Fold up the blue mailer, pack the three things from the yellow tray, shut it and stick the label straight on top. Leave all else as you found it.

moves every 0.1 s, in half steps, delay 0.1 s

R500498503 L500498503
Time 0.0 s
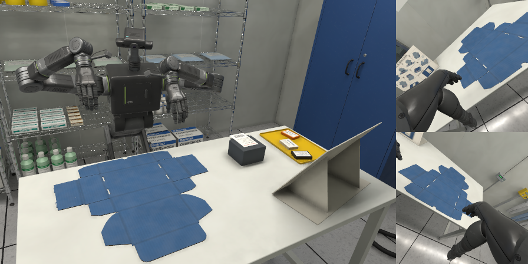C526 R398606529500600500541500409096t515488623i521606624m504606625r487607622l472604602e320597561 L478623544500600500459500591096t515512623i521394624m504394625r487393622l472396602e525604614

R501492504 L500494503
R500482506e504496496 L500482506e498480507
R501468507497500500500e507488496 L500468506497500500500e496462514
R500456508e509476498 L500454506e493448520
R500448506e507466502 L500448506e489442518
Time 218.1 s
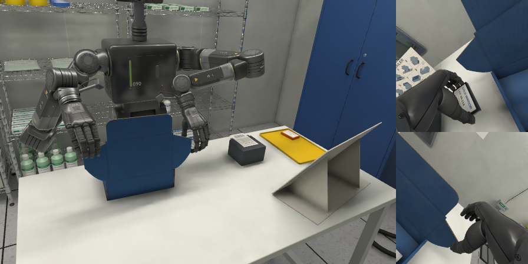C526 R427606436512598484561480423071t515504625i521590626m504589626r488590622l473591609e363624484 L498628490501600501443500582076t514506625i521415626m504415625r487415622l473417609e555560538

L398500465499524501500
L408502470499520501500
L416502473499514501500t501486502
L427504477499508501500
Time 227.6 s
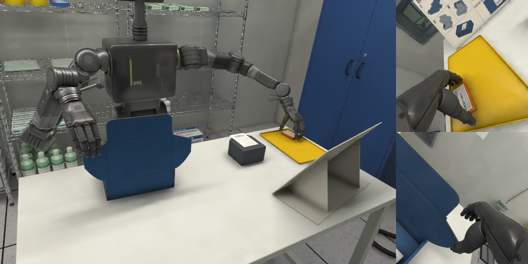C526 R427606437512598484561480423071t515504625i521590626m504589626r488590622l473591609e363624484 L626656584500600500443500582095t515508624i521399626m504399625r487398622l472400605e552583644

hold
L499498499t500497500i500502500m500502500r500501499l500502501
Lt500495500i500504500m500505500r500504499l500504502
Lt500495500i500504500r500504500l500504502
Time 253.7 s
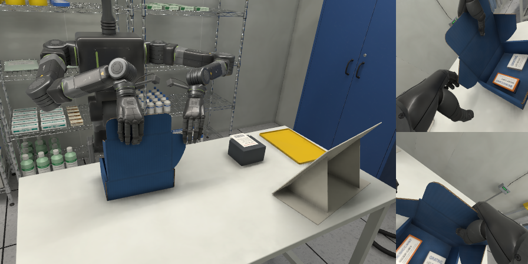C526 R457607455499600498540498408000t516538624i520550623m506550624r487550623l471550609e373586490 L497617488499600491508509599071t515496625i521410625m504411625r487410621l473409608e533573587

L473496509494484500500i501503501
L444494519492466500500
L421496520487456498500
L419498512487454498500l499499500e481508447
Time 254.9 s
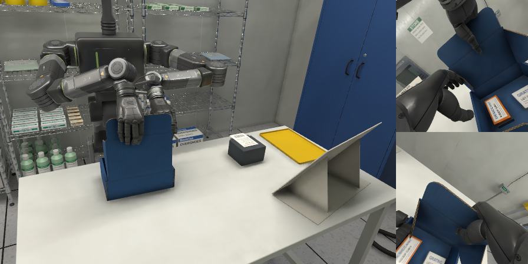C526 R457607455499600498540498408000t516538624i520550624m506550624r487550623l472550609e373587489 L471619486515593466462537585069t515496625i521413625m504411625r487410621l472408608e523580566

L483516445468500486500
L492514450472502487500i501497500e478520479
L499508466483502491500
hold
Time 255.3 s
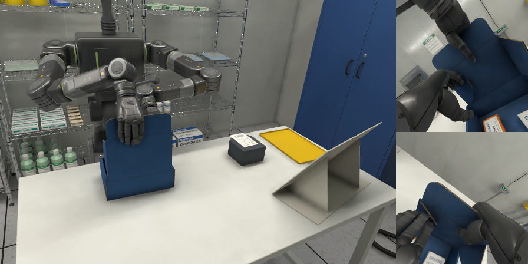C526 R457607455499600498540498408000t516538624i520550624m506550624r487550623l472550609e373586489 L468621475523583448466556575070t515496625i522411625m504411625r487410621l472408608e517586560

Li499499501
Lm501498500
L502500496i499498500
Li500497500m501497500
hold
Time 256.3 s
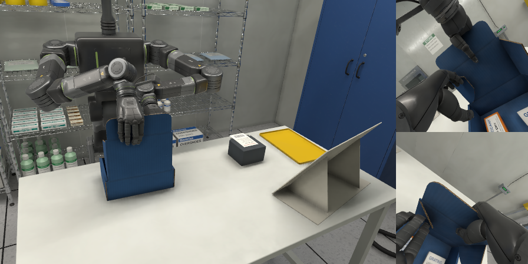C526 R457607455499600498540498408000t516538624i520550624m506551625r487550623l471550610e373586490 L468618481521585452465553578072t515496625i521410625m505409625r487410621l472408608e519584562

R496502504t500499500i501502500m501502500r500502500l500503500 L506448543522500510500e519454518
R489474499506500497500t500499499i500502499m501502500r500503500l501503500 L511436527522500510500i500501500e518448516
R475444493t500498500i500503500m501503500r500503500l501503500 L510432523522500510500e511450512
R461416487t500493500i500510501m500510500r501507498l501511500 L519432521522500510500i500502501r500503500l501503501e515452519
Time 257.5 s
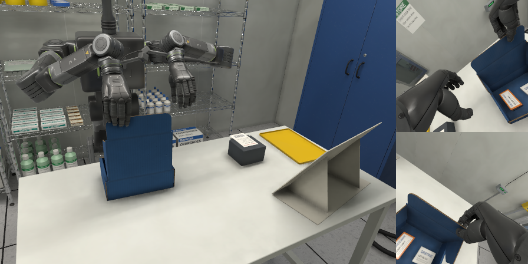C526 R449589452501600500541500409001t515538625i521554626m504553625r487553622l472553609e369577487 L487587494504599490460510591064t515492625i521413626m504414625r487413621l473411609e529562576

Rt503524489i499488494m501496496r501497499
R497500503490500495500t506537479i498481490m501491494r501495498
R497500503476500489500t506538477i498479489m501490494r501494497l501498499
R496502504464500484500m500489495
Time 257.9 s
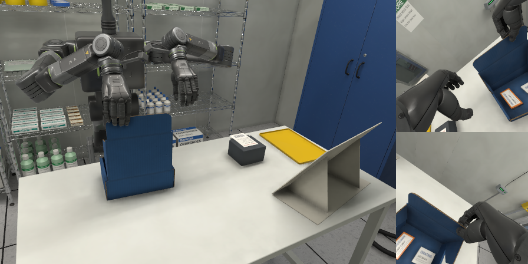C526 R449590452501600499541498409000t515540624i522553625m504553624r487552622l472552609e368578487 L488586494503600492460509591064t515492625i521413625m504414625r487413621l473411609e529562576

R494504505458502481500t505537478i497478489
R495508507456502478500
R494516508456502478500t505536479i498477488e453542502
R494524511454500479500
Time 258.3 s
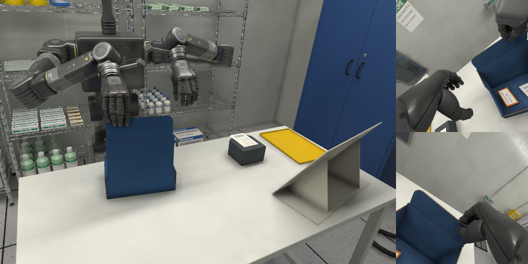C526 R449590452513595472539470413000t515542623i521554626m502552625r487551621l472552609e360584487 L488586494503600492460509591064t515492625i521413625m504414625r487413621l473411609e529562576

R494532511454502479500i499475487
R492542510454502479500 L492500480503500500500
R494552508456502478500t506536479i499476488m503490495r501496499l501498500 L483508445508500503500
R494562505453502478500e466568525 L473516411514500506500e457492423
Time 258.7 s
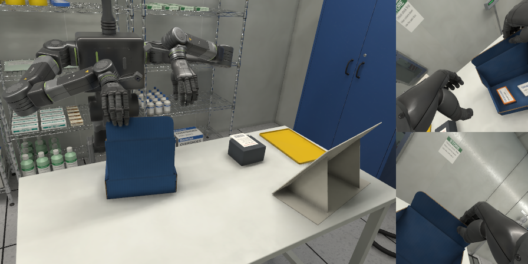C526 R448591453524581447533442426000t515543623i520555626m502552625r487551621l472552609e353593488 L488586494503600492460509591064t515492625i521413625m504414625r487413621l473411609e528562575

R494568503452502476500e470570530 L470520395515500508500
R494568505449500476500e476570533 L470518392514500506500
R495562507449500476500e484566533 L468518397514500506500
R495554507456500478500e494554529 L465518402514500506500
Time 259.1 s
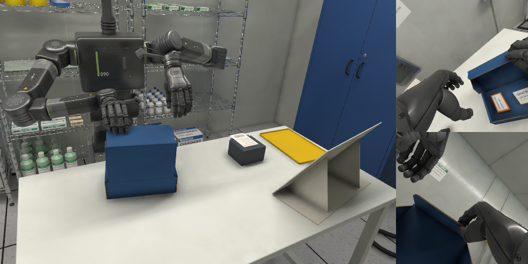C526 R448600454535551421521414453000t516542623i521554626m506553625r487552621l473551609e347605493 L483589476499600502460498591064t515492625i521413625m504414625r487413621l473411609e518561559

R497546506465500483500t505537477i498478489l500499500e503540524 L462518408513500505500
R498536504479500489500e505526514 L459524419513498505500
R499524501 L454530431510500505500
R499514499500498497500 L451534450510500505500
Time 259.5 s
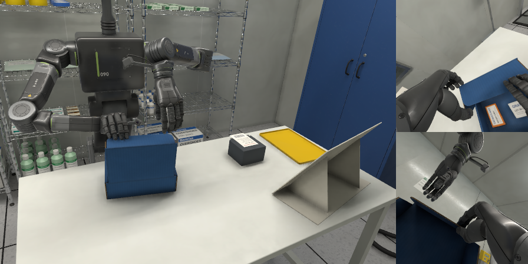C526 R447606454539526412511403476000t516541624i521553625m506554625r487553622l473550609e347613498 L477593460495599511460488591064t515492625i521413625m504414625r487413621l473411609e502560544

L452532465508500503500
L463524480506500503500
L481512491
Rt506538476i499480490r501493497l501498499 L496502498
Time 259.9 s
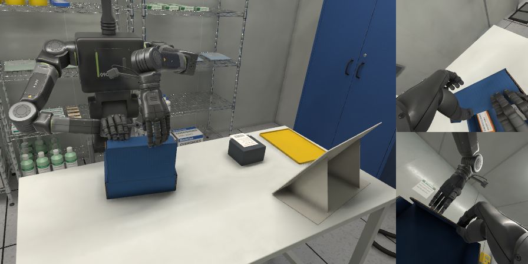C526 R447606454540522411509402480000t515541624i521553625m506554625r487553622l473550609e347613498 L466600450492598519460479590064t515492625i521413625m504414625r487413621l473411609e489562536

hold
hold
L500514492500510500500
L499528484500520500500
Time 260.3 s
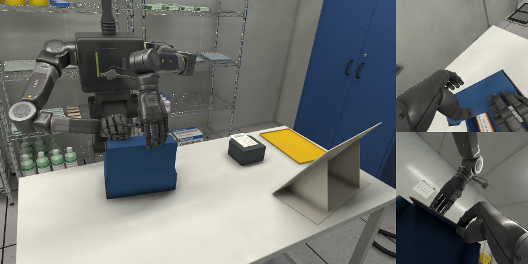C526 R447606455540522411509402480000t515541624i520553625m506554625r487553622l473550609e347613498 L466600450492598519461480590064t515492625i521413625m504414625r487413621l473411609e488562536

L499532487500518500500
Rt504530484i499485493m499491496r501495498l501499500 L499520496
Rt501511496i500495498m499497499r500498499l501500500 L500508500500502500500
Rt501500500i501500500m501500500r500501500l500501500
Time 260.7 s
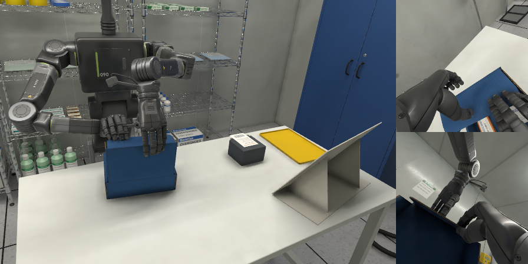C526 R447607454540522411509403480000t515540624i520553625m505554625r487553622l473550609e347613498 L466605447493598519470480593064t515493625i521413625m504414625r487413621l473411609e486565535

Rt501499500i501501500m501501500r500501500l500502500
Rt500499500i500502500m501502500r500502500l500502500
Rt500499500i500502500m500502500r500502500l500503500
Rt500495500i500506500m500506500r500505500l499507500
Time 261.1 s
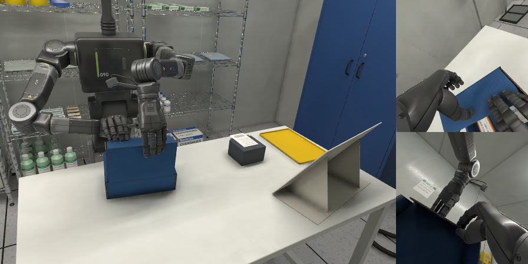C526 R447607455540523412509403479003t515538624i521556626m506556625r487555622l473551609e347614498 L466606447493598520470479593065t515493625i521413625m504414625r487413621l473411609e486566535

Rt500489500i500512499m499512500r500511499l499513500 Lt500500499
R500500500t500485500i500518499m499514499r501521499l500520500
Rt500482500i500517500m499517500r501520499l500519501
Rt500482500i500516500m499517500r501518500l500520500 Lt500497500
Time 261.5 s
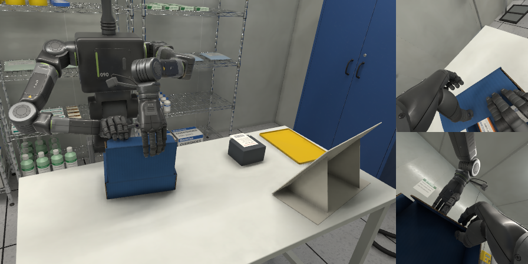C526 R447608454540524412509403478019t515531624i521565625m505565625r487563622l472562609e347614498 L466606447493598520470479593066t515495624i521413625m504414625r487413621l473411609e486565535

Rt500481500i500515500m499518500r500515500l500519499
Rt500482500i500516500m499517500r500515500l500518497 Lt500496501
Rt500482500i500515500m500517500r500513500l500515495 Lt500495501
Ri500509501r500510500
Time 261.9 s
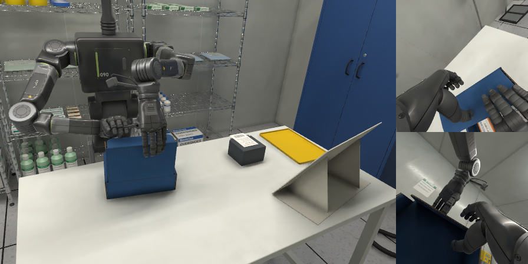C526 R447608454540524412509403478064t515508624i521587625m504587625r488588621l472589609e347614498 L466606447493598520470479593067t515495624i521413625m504414625r487413621l473411609e486565535

Ri500506500m500506500r500507500 Lt500495500
Rt500498500
Lt500496500
R498496507501502501500
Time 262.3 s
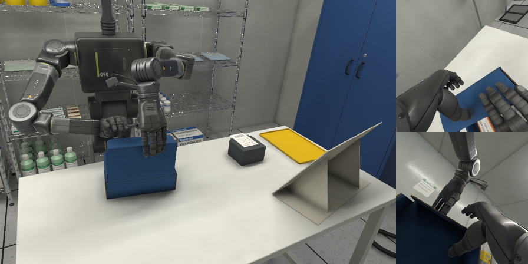C526 R447608454540524412509403478093t515493624i521600626m504601625r487601622l472600605e347614498 L466606447493598520470479593064t515493624i521413625m504414625r487413621l473411609e486565535

R484484533508506503500
R467472562514512506500
R456464583517516506500e491510508
R452464578522514507500e497506506 L498500507i500502500m500502500r500502500l500502500
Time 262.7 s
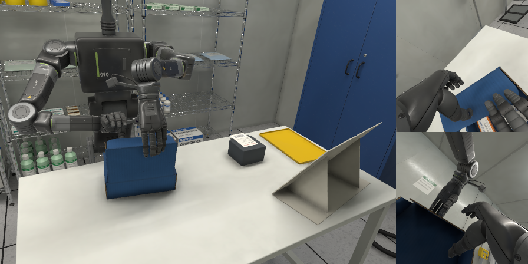C526 R444606460536529411510404473094t515492624i521601626m504601625r488602621l472600604e345615499 L466606447493598520470479593064t515492624i521413625m504414625r487413621l473411609e486565535

R443470547538504503500e470494500 L493504522503500500500t500494500m500501500
R430476509557492497500e434478495 L490508539506500500500t501487500i500506500m500503500r500504500l500503500
R420482489567484490500e404460495 L485510549501500501500t502475497i500512499m500506499
R420494486571480489500e390452500 L485510546496500498500t502467493i500517498m500510498
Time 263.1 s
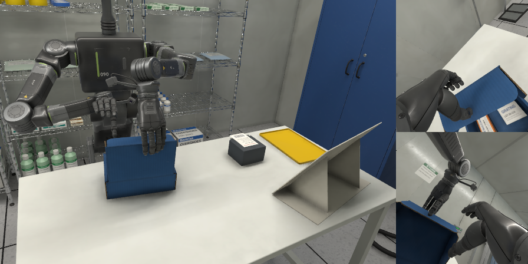C526 R435601470532546417511412455094t515492624i521601626m504601625r488602621l472600604e339614499 L465606449493597521470478593061t515491624i521415625m504415625r487415621l473413609e489566536

R431526484573480491500e389454512 L490508533t500507500i500497500m501500500
R451560479574480492500 Lt500519502m500497501
R480588475574480492500 Lt500524502i500491501
R503598473570482491500 Lt500514500i500497500
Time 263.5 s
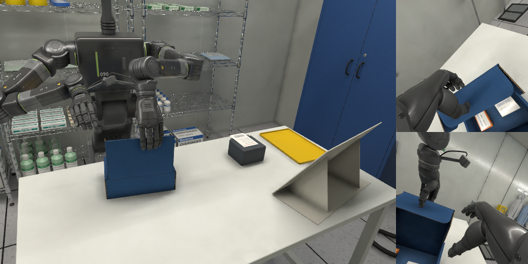C526 R420607467545578457515446417094t515492624i521601626m504601625r488602621l472601604e319605501 L462607457494598520470479593049t515484624i521420625m504419625r487417621l473415609e495568539

R518598478566484492500
R522590485558484493500 Lt500501500i500501500
R522578491550486492500e507502496 Lt500497500
R519562497540490493500e509502495 Lt500494500
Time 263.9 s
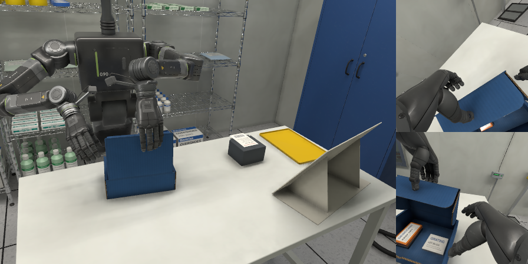C526 R422626464553585500524485404094t515492624i521601626m504601625r488602621l472601604e315605503 L462608456494598520470479593066t515499624i521417625m504418625r487417621l473415609e495568539

R511536501523494495500 Lt500492501
Lt500491501
Lt500491501
Lt500491500
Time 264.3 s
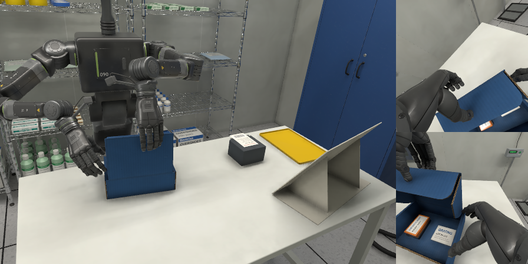C526 R424634464556581519528503404094t515492624i521601626m504601625r488602621l472601604e316605502 L462608457494598521470479593062t515495624i521418625m504418625r487417621l473415609e495568539

Lt500492500
hold
R503498503 Lt500494500
hold
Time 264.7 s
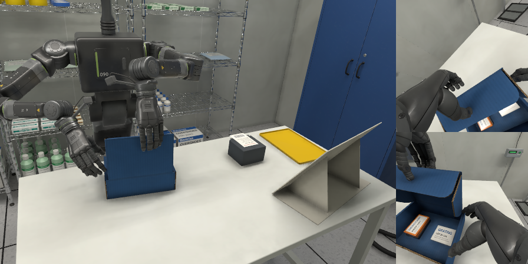C526 R424634464555581518528502404094t515492624i521601626m504601625r488602621l472601604e316605502 L462608457494598521470479593056t515489625i521418625m504418625r487417621l473415609e495568539

hold
hold
R505504509500500503500
R509512513
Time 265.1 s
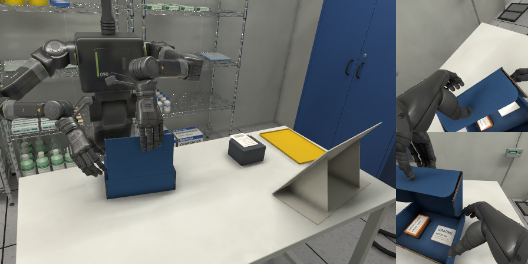C526 R425634464555581518528502404094t515492624i521601626m504601625r488602621l472601604e316605502 L462608457494598521470479593055t515488625i521418625m504418625r487417621l473415609e495568539

R509520513500500503500
R504524507 Lt500497499
R501524504i501500500
R503522503
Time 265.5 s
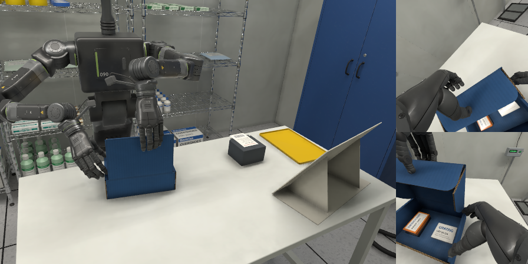C526 R425638465554582518528502404094t515492624i520601625m505601625r488602621l472601604e317607503 L462608457494598520470479593054t515487624i521418625m504418625r487417621l473415609e495568539

R503526503i501500500 Lt501498500
R503530503 Lt501499500
R503528506 Lt501500501
hold
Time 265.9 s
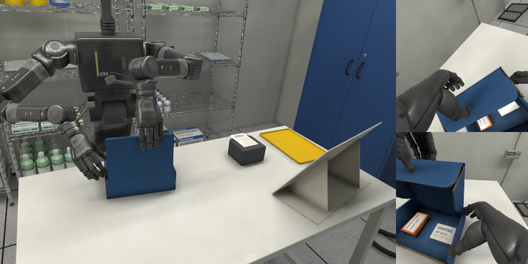C526 R425639465556582515528499404094t516492624i521601625m507600624r488602621l472601604e316608504 L462607457494598520470479593054t515487624i521418625m504418625r487417621l473415609e495568539

Rm496502502
Rt498501500
Rm495502503
R505526506t497501500 L502504509497500500500t501496500i500502500m500501500r500505500l500505500
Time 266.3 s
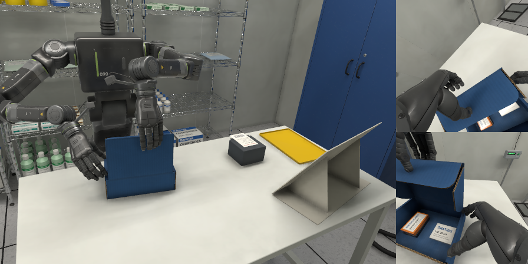C526 R425639465556582515528499404094t517492624i521601625m507601624r488602621l472601604e316608504 L462607457494598520470479593056t515489624i521418625m504418625r487417621l473415609e495568539

Rm494502503 L502508526493500498500t501492500i500504500m500502500r500506500l500506500
L498516542l500505500e543510529
Rt497501500m493503502 L493528552i500503500m500502500r500503500l500503500e538510525
Rt497501500m493503501 L489534553497500500500t498502500i500499500m500501500r500497500l500497500
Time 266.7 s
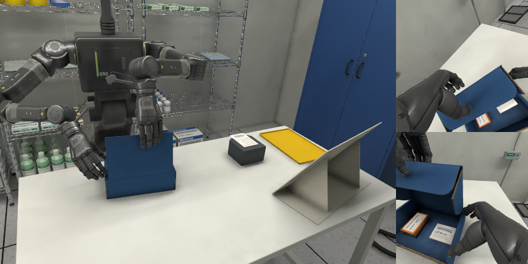C526 R425639465556582514527498404094t516492624i521601625m507600626r488602621l472601604e316608504 L461608461495598517470482594049t516484624i521421625m504420625r487423621l473421609e500569542

Rt497501500m492503501 L486540550487500495500t498504500
Rm495501500 L488540546480500493500t498507500i500496500m500497500r500495500l500495500
Rt496504501i499499500m502503499 L488546543479500495500t500505500l500497500
Rt498509502i499496501m504501499 L491552541482500495500t500507500i500495500m500495500r500495500l500495500
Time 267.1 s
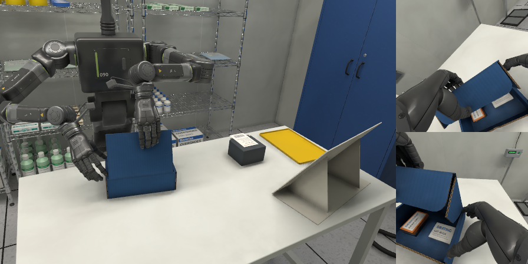C526 R425640465555582516528501404096t517490624i522602625m500603626r487602621l472601604e316609504 L458616472498600508469492595055t514489624i521419625m504419625r487419621l472417609e507572547

Rt498514503i499493502m503499500 L491556535480500493500t501506500i500495500m500495500l501498500
Rt498519503i499490502m502497500 L493558528480500493500t501506500i500493500m500493500r500494500l500495500
L495558521479500495500t501505500i500493500m500493500r500494500l500497500
L499552517478500493500t501506500i500492500m501491500r500493500l500496499
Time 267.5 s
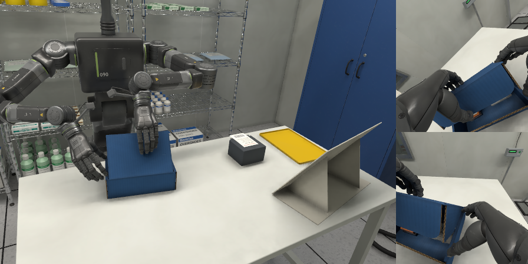C526 R425640465555582517528501404095t517492625i522603625m504603626r487602621l472601604e316609504 L456625478502600494470506595072t514498624i521411626m504411625r487413621l472411609e511579552

Rt498515502i498491502 L498548515475500493500t501504500i500494499l500496498e506532516
Rt498512502i498492502 L498542515482500495500t501503500i501494499m500494500r500495500l500495498
Rt498510502i498493502 L498536513497500500500
R494502505495502510500t498508502i499494502m500501500l501501500 L499532511513500505500t501498501i500501501r501501500l499496499
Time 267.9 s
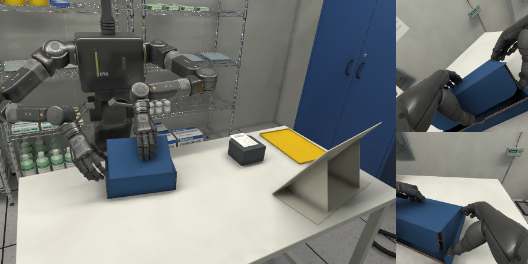C526 R425640465555582517528502404094t517493625i522603625m504602626r487602621l472601604e316608504 L456633481506598481470520593089t515506624i521402625m504402625r487406621l473408608e513585555

R474470507483502523500t498503501i499497501m500502500r500502500l500502499 L500528508520500507500t500489502i499508502m500504501l500501501
R453442508471504534500t498495498i499502499m500504499r500504500l500504498 L499528511524500508500t500488502i499510502m500507501r500502501
R437426505467504538500t499490497i500507498r500505500 L498534515527498508500t500488501i500510501m500507501r500503501
R425430506467504538500r500503500 L498540518531498510500r500503501
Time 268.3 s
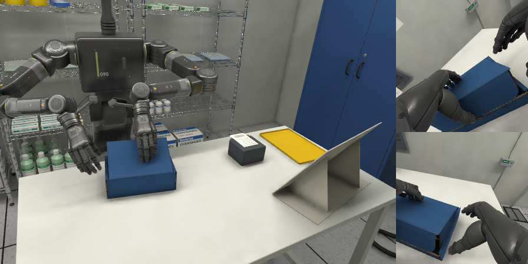C526 R418633466542591506527494404094t515494625i521602625m504605625r487605622l472603603e315605503 L455634482504599487470513594090t515503624i521400625m504398624r487403621l473409609e513586555

R419436503467504538500m500501500e466446496 L498548521533500510500r500503501
R419442503467502538500 L498552521531500510500
R421444502467502538500t500499500 Lr500504501
R436456501474502531500 L501532518524500508500t500496501i500512503m500511503r501504502l499497499
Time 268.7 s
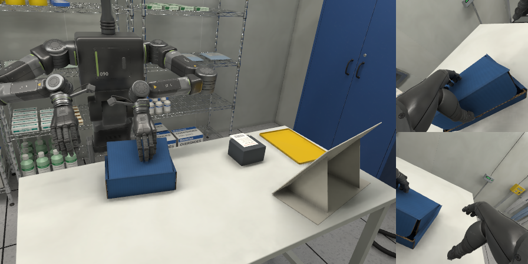C526 R403622467521597487527481406096t515488623i521606624m504607625r487607621l472604602e309595502 L455634482503600494469506595090t515499625i521396623m504394623r487400620l473410609e512584554

R466474498486502518500 L505494520t500503501i500507503m500507503r501501502l499492497e506482500
L509452519522500510500t500511499i500503503m500503503r500497502l499490495e508464500
R501498499500500503500 L514416512t500512498i500498501m500499502r500496500l500492496e513446502
L511414506t501509498i500496499r500494500l500493496
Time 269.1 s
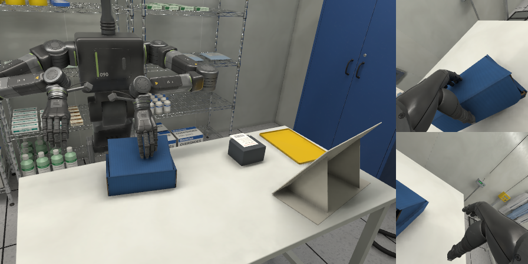C526 R394617466507597476529474408096t515488623i521606624m504607625r487607621l472604602e305591503 L455628485500600502469498595096t515508624i521398625m504396625r487397622l472403606e513581554

L505450506t501505498
Lm500500499r500498500l499494497
L500496503t499500500l499495497
Lt500499501
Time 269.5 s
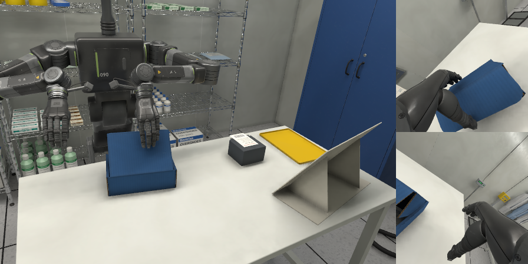C526 R394617466507597475529474408096t515488623i521606624m504607625r487607621l472604602e306591502 L456620486499600505469495595096t516514622i521394624m504394626r487393622l473399604e514575554

Lt500498501
hold
R507500505501500499500t500502501i500498501m500497500r500497500l500498501
R542516511515498481500t500507501i500492501m500492500r500492500l500494503
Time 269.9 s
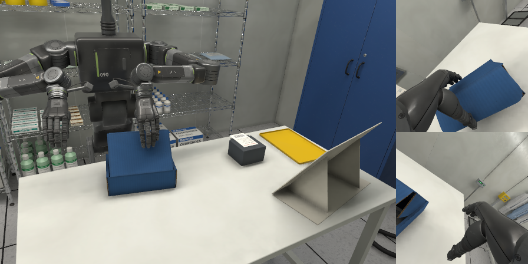C526 R394617466507597475529475408096t515488623i521606624m504607625r487607621l472604602e306591502 L456620486498600505469495595096t515513623i521394624m504394625r487393622l473399604e514575554

R586536517534498461500t500511501i500489501m500487500r500488500l500491505 L501500501t500498500
R615552523546496447500t500513500i500487500m500487500r500488500l500495502e543548494
R619560524549496444500t500506501i500498500m500499500r500494500l500498501 L503500500503500500500
R597566520542498448500t500520500i499490500m500495500r500496500l500497501 L502500496518502505500t500499501
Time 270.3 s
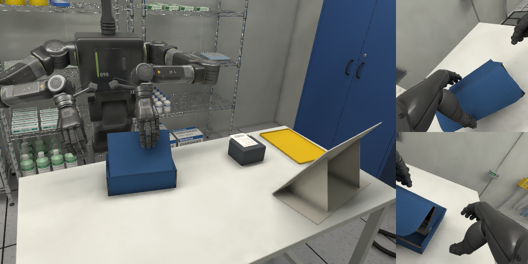C526 R412625470532595498527489404076t515501624i521592625m504592625r487593622l472594607e311597501 L456620486498600505469495595096t515512622i521394624m504394625r487393622l473399604e514575554

R569572513536498456500t500504500i500498500m500499500 L501502489536504513500t500496502i500502501m500503500r500503500l499499499
R536560507521500473500t501517499i500490500m500493500r500498500 L499500487536504513500t500497501i500501500m500501500r500501500l499498499
R514542504508500488500t500493500i500502500m500498500 L501500489524502508500t500497501
R501526504l501499500 L502502493513502505500
